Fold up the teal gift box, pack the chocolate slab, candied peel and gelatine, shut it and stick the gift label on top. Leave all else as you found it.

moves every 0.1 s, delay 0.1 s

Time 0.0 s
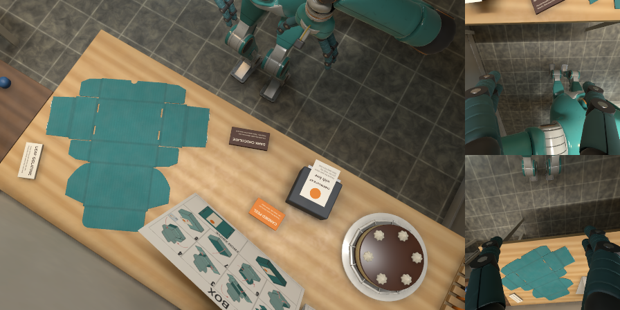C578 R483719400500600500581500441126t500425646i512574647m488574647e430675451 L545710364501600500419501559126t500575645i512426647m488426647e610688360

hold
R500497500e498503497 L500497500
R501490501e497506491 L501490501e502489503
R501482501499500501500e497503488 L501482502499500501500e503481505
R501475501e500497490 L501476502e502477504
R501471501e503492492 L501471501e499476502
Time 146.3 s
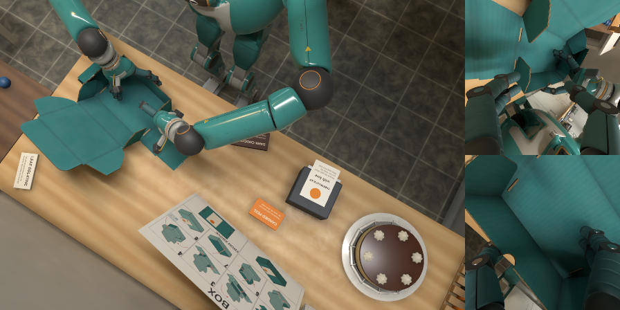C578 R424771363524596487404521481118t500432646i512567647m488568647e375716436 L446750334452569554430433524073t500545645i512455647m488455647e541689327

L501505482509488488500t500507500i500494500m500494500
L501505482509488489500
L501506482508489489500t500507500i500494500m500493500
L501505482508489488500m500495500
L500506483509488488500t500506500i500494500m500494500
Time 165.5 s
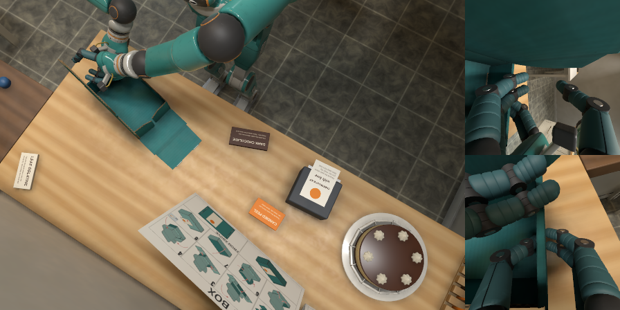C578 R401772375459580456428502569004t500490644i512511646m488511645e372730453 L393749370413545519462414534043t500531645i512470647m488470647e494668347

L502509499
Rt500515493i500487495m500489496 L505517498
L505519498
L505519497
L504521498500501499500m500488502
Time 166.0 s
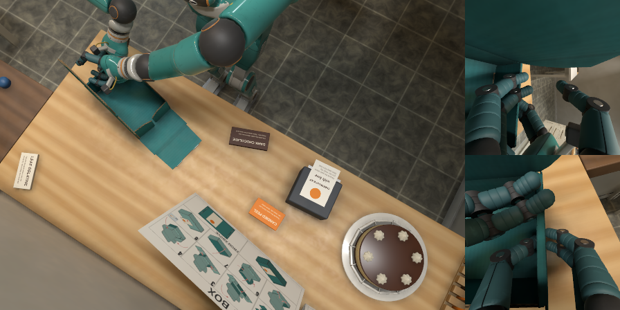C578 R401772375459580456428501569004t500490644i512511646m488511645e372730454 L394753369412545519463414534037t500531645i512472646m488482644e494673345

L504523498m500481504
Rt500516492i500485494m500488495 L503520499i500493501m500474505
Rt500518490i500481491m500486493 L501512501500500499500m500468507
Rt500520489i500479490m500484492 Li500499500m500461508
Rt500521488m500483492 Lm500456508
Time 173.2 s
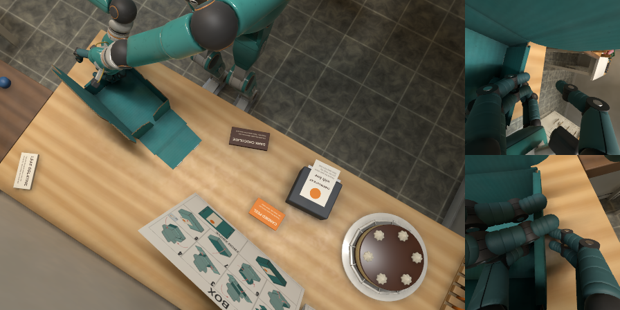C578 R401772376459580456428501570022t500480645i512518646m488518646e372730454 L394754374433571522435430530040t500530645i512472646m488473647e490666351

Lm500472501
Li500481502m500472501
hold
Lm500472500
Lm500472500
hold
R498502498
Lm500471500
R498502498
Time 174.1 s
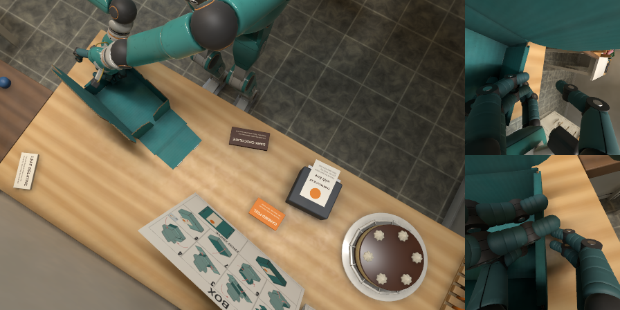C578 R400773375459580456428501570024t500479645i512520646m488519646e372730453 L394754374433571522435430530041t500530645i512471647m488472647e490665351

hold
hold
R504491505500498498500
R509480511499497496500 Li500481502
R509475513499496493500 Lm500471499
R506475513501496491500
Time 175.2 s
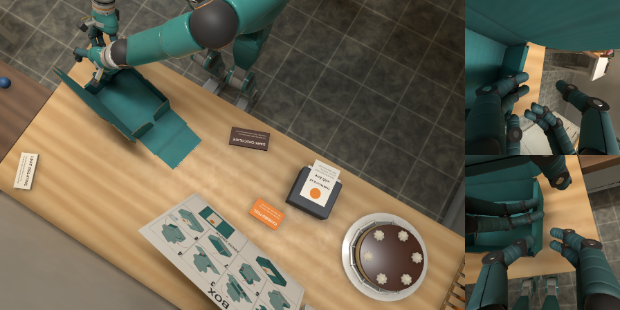C578 R404756385478586455424513563024t500479645i512520646m488519646e366720464 L394753374433571521435430530042t500530645i512470647m488471647e490665351

Li500483501
hold
R499503498
R499508498 Li500483502
R499514498
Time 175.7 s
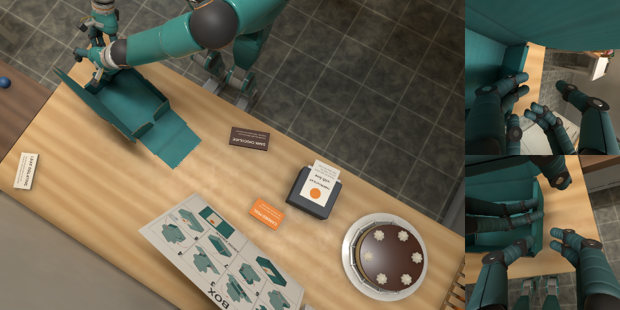C578 R404758385478586455424514563024t500479645i512520646m488519646e366720465 L394753374433571521435430530042t500530645i512470647m488471647e490665351

R499513498
R498511499t500500501
R498513500 Li500484502m500473500
R498515500t500498502
hold
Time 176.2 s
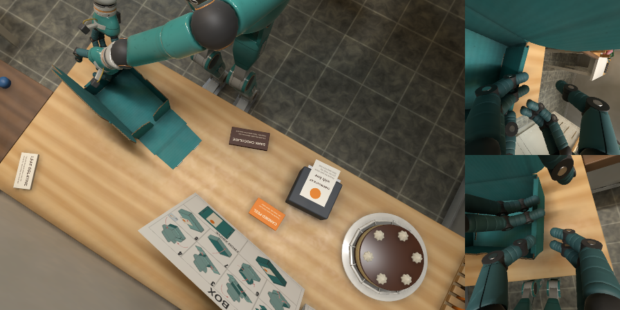C578 R404759384479585452424516563022t500481644i512520646m488519646e366722466 L394754374433571521436430530042t500530645i512470647m488471647e490666351

R497515501t500497503 Li500484502
Rt500496503
Li500484502
Rt500496504 L502518498
Rt500495504 L502514499
L502508500i500485502
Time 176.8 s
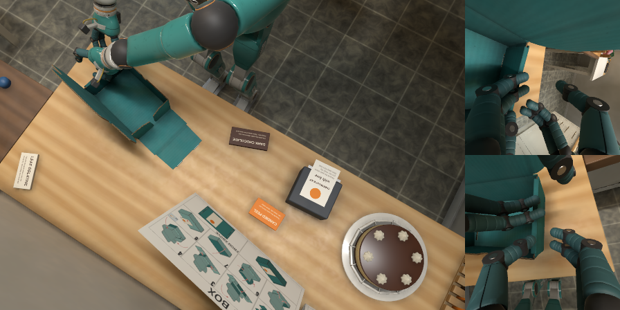C578 R404759384479585452424517563022t500481645i512520646m488519646e366722466 L394753374433571521435430530043t500530645i512470647m488470647e490666351

Rt500494504 L502503500
L504496499i500494500m500487500
L508481496500501499500t500497499i500505498m500503499
Rt500494503 L512469491499501499500t500492498i500513497m500513498
L523476482496502500500t500488497i500516497m500519497
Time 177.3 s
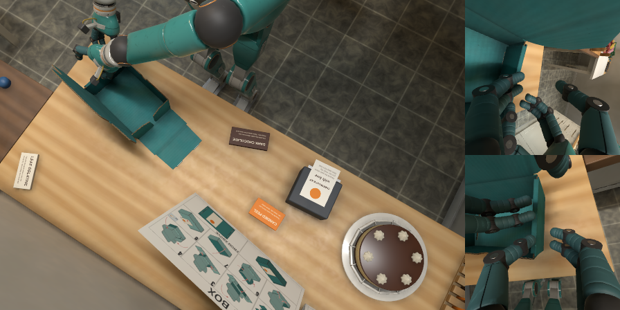C578 R404759385479585452424517563022t500480645i512520646m488519646e366722466 L397745373434572522435431532043t500527644i512469647m488466647e495659350

Rt500493503 L536495473494504498500i500511498m500514498
L542505468494504497500t500505502i500499501m500499501
L542506467494504497500t500509503i500495502m500496502
L543506468493504497500
R498515500 L542506468493503498500m500498500
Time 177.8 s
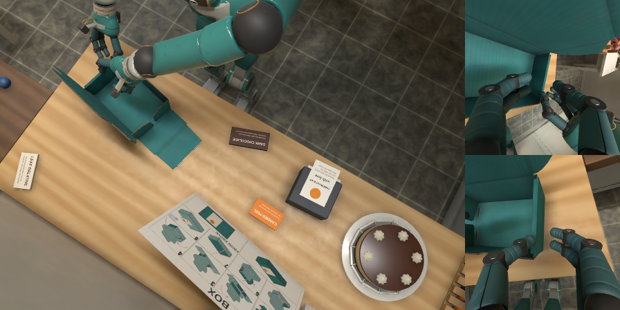C578 R404759385479585452424517563023t500479645i512520646m488519646e366722466 L419744356438576517436438545037t500528645i512473647m488473647e515655342

Rt500493503 L542506468493503497500i500499500
L542506468494504497500
L542506468494504497500
L542506468493504497500
L541507467493503497500
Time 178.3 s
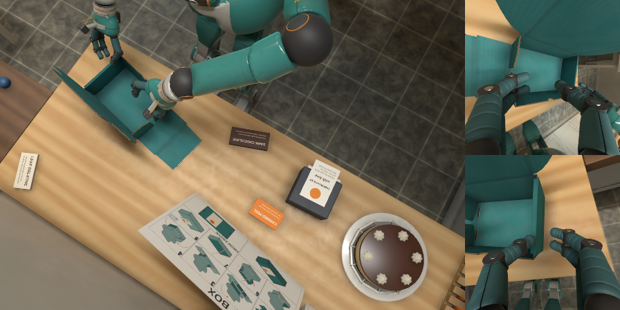C578 R404759384479585452424517563025t500477646i512520646m488519646e366722466 L443746339442581510437447557039t500529646i512472647m488472646e538657337

L540510467494503497500e537511497
Rt500503499 L536513465499505496500e532525493
Rt500506498 L533520462506506494500e523537489
Rt500506497 L529529461510507492500
L523532462511507492500
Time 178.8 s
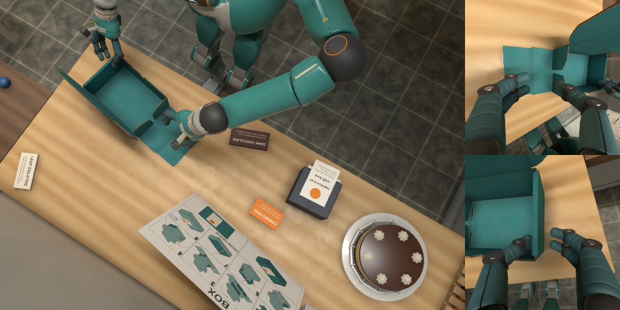C578 R403762385478586454424514563025t500478646i512520646m488519646e367723466 L463756317452585520438451561039t500529646i512472647m488472646e553671332

L511536473512508491500
L500535485511509491500
L496524495506506494500
L498510499502502497500
hold
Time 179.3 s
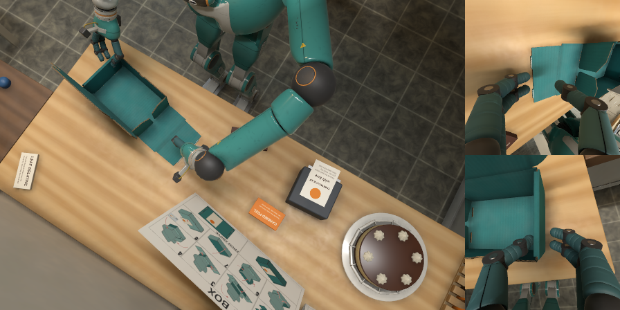C578 R403762385478586455424514563024t500479645i512520646m488519646e367723466 L464767312464586536439449561039t500529646i512472647m488472646e542684328

hold
hold
hold
L499503501
L500504501
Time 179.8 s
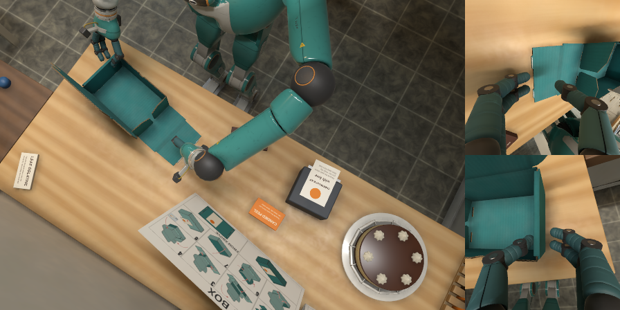C578 R403763385478586455424514563024t500479645i512520646m488519646e367723466 L464767312464586535439450561039t500529646i512472647m488472646e542684328

hold
L500502500
hold
hold
R500501497503500500500t500497500i500503500m500504500 L500502503500499500500
R501501494506501501500t500495500i500505500m500506500 L500503505500498500500
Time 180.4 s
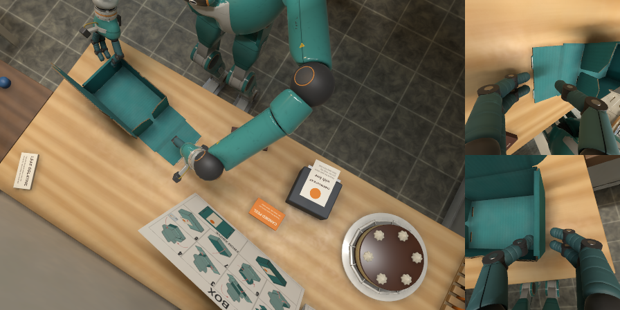C578 R403763384478587456424513564025t500478645i512521646m488520646e367723465 L464768313464586535438450561039t500529646i512472647m488472646e542684328

R502501493507501501500t500493500i500507500m500507500 L500503504500498500500
R502501494508501501500t500496500i500504500 L500503505
R501501494508500501500t500494500i500507500m500507500 L500503505500498500500
R500500493507500501500i500504500m500505500 L500503505
R501501493507501501500t500493500i500507500m500507500 L500504503500499499500
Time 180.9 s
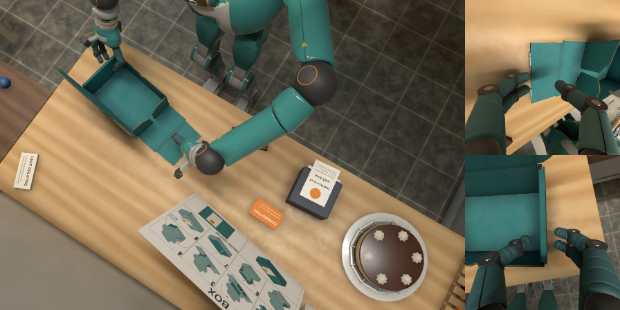C578 R404763381476592469425503566042t500470645i512529646m488529646e369721454 L464769315463586534436450559039t500529646i512472647m488472646e543684328

R502501493507501501500t500496500i500504500m500504500 L499504502500499499500
R501501493507501501500t500493500i500508500m500507500 L499504502
R501500494507501501500t500496500i500504500m500504500e504490483 L500503501
R501500494507501501500t500492500i500508500m500508500e503487483 L501504501
R501500493507500501500t500496500i500504500m500504500e504488483 L500504500
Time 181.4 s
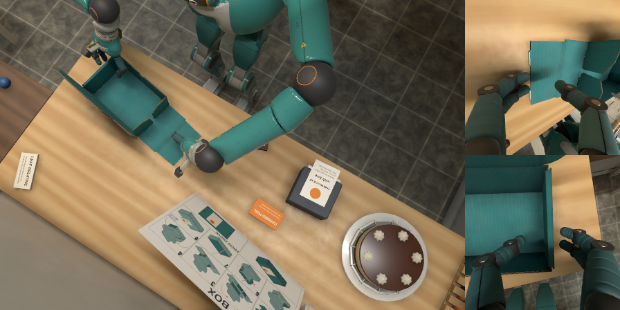C578 R404763378474595482426493567057t500462645i512537646m488536646e372718444 L464771316463587533436450558039t500529646i512472647m488472646e543684328

R501501493507500501500t500492500i500508500m500509500e505490484 L500504500
R501501494506501501500t500497500i500504500m500504500e506489484 L500502500
R501502494507501501500t500492500i500509500m500509500e506490485 L500503500
R501505494507501501500t500494500e506490485 L500504500
R500518489i500505500e507496487 L500503500
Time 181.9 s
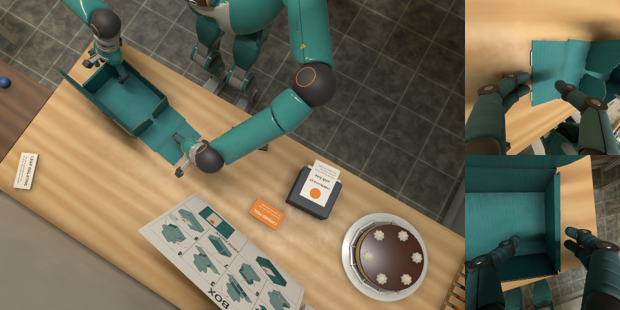C578 R405764374473596494427483566077t500453645i512547646m488547646e375712436 L464773316463587533435450558039t500529646i512472647m488472646e542685328

R499531485 L500503500
R500529490 L500503500
R500519497500500500500t500499500 L499504501i500499500
R499514501 Li500498500m500499501
Rt500496501
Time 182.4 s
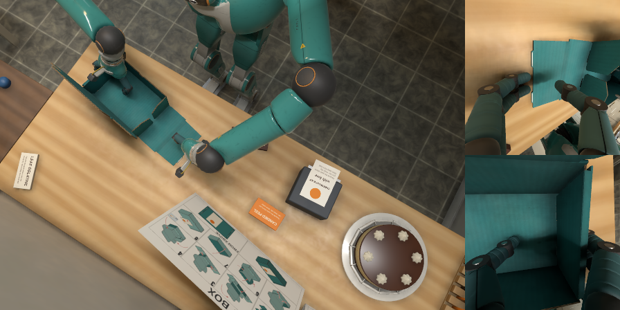C578 R405773370474596493427485566077t500454644i512549646m488549646e377714434 L464773316463587533436450558038t500529646i512474646m488473646e542686328

Rt500494501 Lm500498501
Li500497501
Rt500492501 Li500496501m500496502
Rt500492502 L496503503m500495502e497498500
Rt500491502 L492502506i500495502e495497500
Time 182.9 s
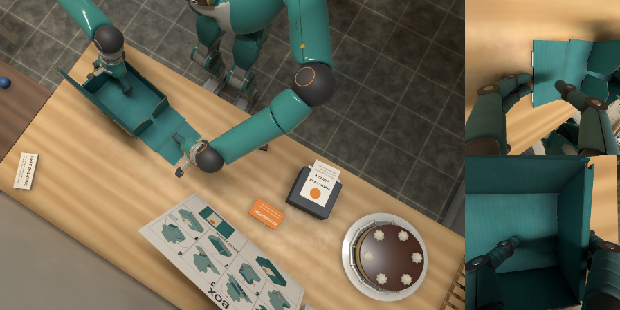C578 R405773370475596492427486567077t500454644i512549646m488549646e376715434 L464773316463587533435451558037t500529646i512474646m488475646e541685328

Rt500490502 L490502509m500494502e494499500
L490503508e496500500
Rt500489501 Li500496501e497501499
R498513501t500488501 L494504505i500499501
Rt500487500 L495499504
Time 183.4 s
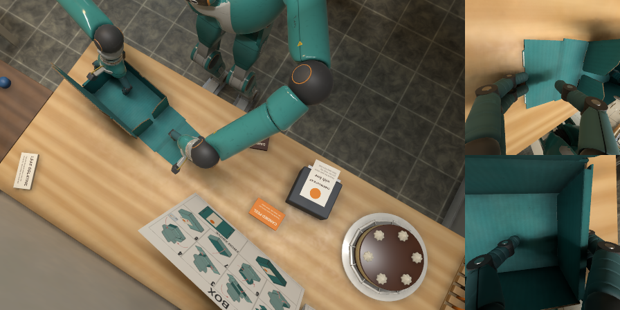C578 R405773370475596492427487567077t500454646i512549646m488549646e376715434 L461772318464588532435452558042t500529646i512469647m488469647e540684328

Rt500486500 L494492504m500500501
Rt500485500 L493486505i500503500m500503501
L492480506i500506499m500506500
Rt500485500 L490479508i500509498m500509499
Rt500484500 L488482510i500511498m500511498
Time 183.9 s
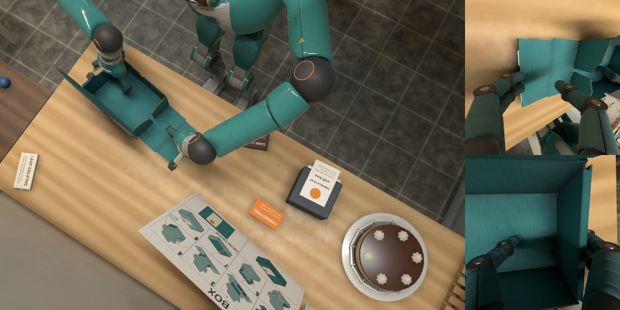C578 R405773370475596492426486566079t500453646i512549646m488549646e376715435 L460765320464588532435452559048t500529646i512463648m488463649e540679329

L485485512i500513497m500513497
Rt500484499 L483488514500500500500i500514497m500515497
Rt500483499 L480492516498500497500i500514497m500516497
L483497515498501496500i500512498m500514498e482487504
Rt500483499 L501503499502501501500e502501500
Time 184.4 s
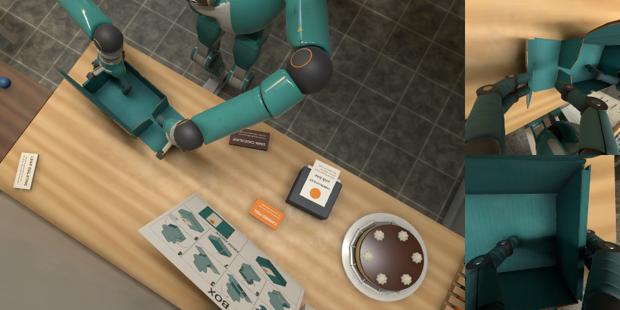C578 R404773370475596492427486566080t500452646i512549646m488549646e376715435 L453757326468590528433457561034t500529646i512478644m488478644e535672331

Rt500483499 L521507482506500507500t500504500i500498501m500499502e525516496
L528512476507498511500t500508500i500487502m500487502
L523517483507497513500t500508500i500485502m500485502
L515525492507497513500
L509528497506498512500
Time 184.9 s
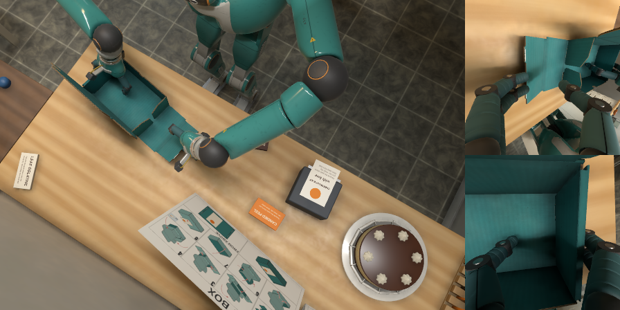C578 R404773370475596492426486566081t500451646i512549646m488549646e376714435 L464765319452579537441439553052t500536646i512467647m488467647e550684329

L504520499504498508500m500497500
Rt500484498
Li500499500
hold
hold
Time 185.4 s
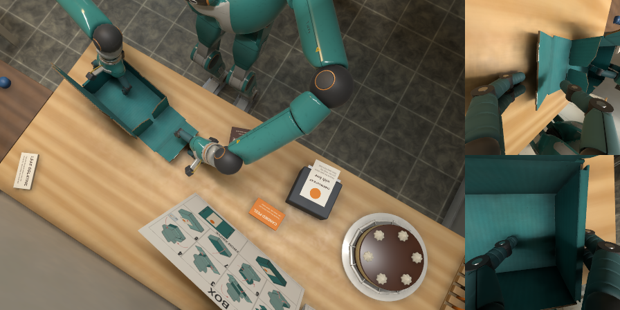C578 R404773370475596492427486566081t500451645i512549646m488549646e376714435 L465769319446574539445433549055t500537646i512464647m488464647e553690329

Rt500485499
hold
L499501497
hold
Rt500485500
Rt500486500
hold
L491503503501501499500
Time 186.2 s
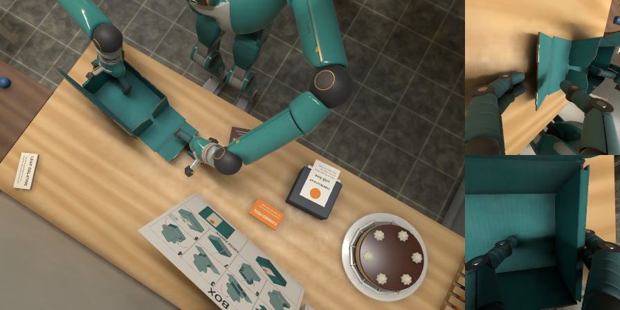C578 R404773370475596492426486566081t500451645i512549646m488549646e376714435 L465769319446574539445433550055t500537646i512464647m488464647e552690329

L476506512502503498500
L466506518503504498500
L466504519503503498500e470501497
L475493516502501500500t500503500i500497500m500497500
Rt500486500 L485477511502499504500m500496500
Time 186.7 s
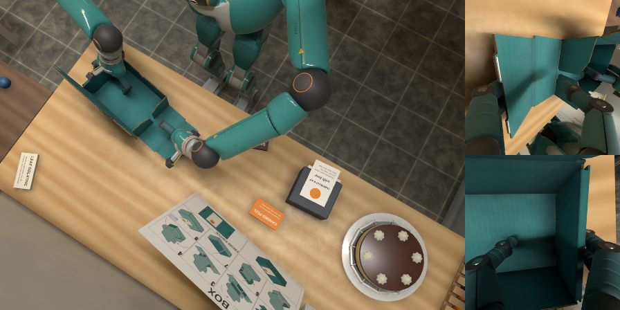C578 R404773370475597492426486566080t500451645i512549646m488549646e376715435 L450768329449573545445432549059t500538646i512462647m488462647e540690327

L488465508503498507500t500505500i500495500m500494500
L485463511504499506500i500496500m500496500
L484471512504500505500t500504500i500495500m500495500
L486480510504500504500
L498498500504500504500t500505500i500496500m500496500
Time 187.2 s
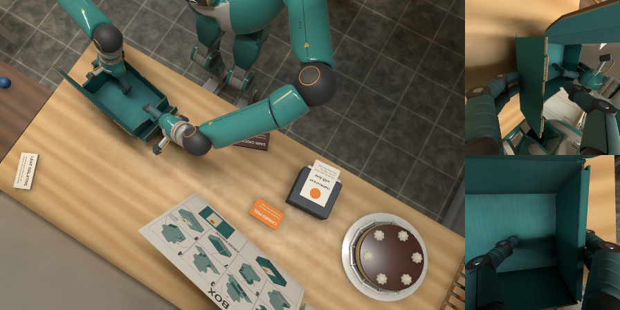C578 R404773370475596492426486566080t500452645i512549646m488549646e376715435 L444753334442566548451425544072t500543646i512455647m488454647e543685328

L514517485505500505500i500497500
L518532482506500507500t500506500i500494500m500494500e511531499
L504536494507500508500
L494527503506500506500i500499500m500499500
L496514502m500502500
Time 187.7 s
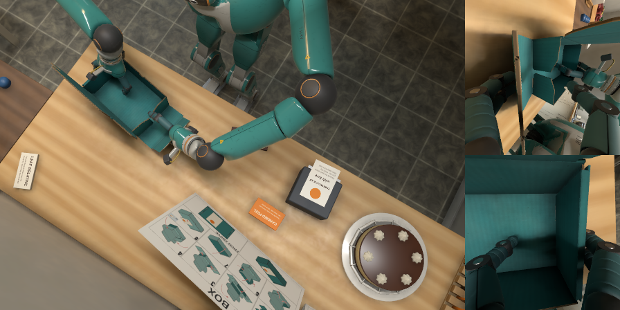C578 R404773370475596492426486566080t500452646i512549646m488549646e376715435 L447765331435554554460416536084t500549646i512449647m488448647e545700327

Li500502500
L500501498
hold
Le502505500
Le506512501
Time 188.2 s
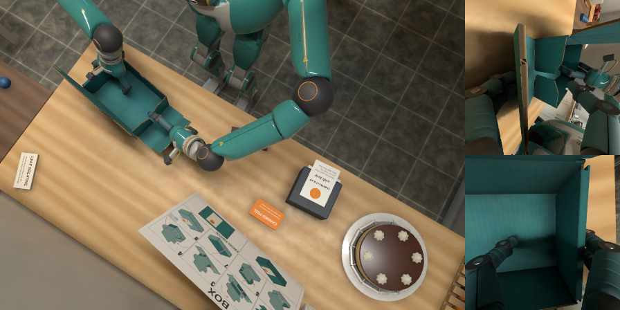C578 R404773370475596492426486566080t500452646i512549646m488549646e376715435 L447766332435553554461415536082t500550646i512450647m488450647e545701328

Rt500486499 Le508518502
L499501498e508520503
Le507520503
L499501499e506520504
Le505521505
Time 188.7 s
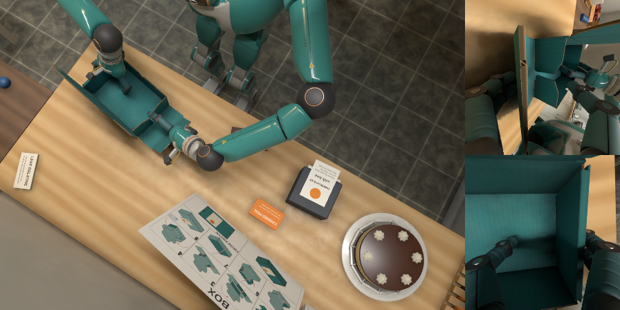C578 R404773370475596492426486566080t500452645i512549646m488549646e376715435 L447766332435553554460415536082t500550646i512451647m488451647e549712329

Le504522506
Rt500486499 Le503523506
Le502523506
Le501523507
Rt500486500 Le500523508
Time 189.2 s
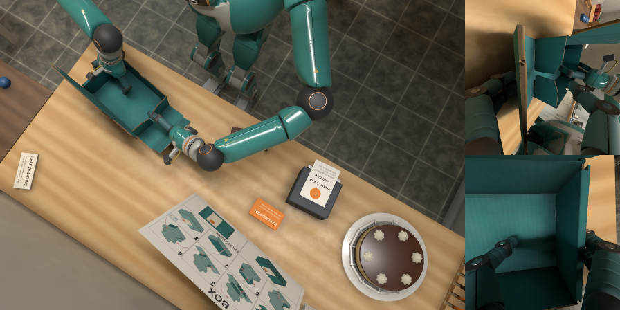C578 R404773370475596492427486566080t500451645i512549646m488549646e376715435 L447766332435553554460416536082t500550646i512451647m488451647e550724332

L500501498500500501500
hold
hold
hold
L495490502501498502500t500504500i500497500m500497500
L491479506501495504500t500505500i500495500m500495500
